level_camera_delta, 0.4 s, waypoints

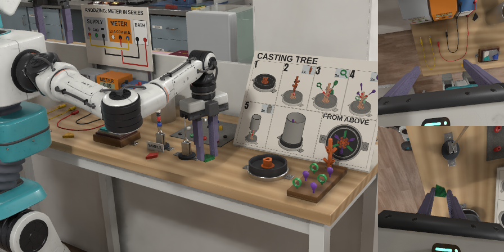R 13 606 1392, 0 100 0, 82 0 57, 34. L -489 359 1905, 0 100 0, 81 0 -58, 128. Base. Camera 658, -2 35 94, 100 6 0

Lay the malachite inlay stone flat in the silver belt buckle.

R422464541500525501490
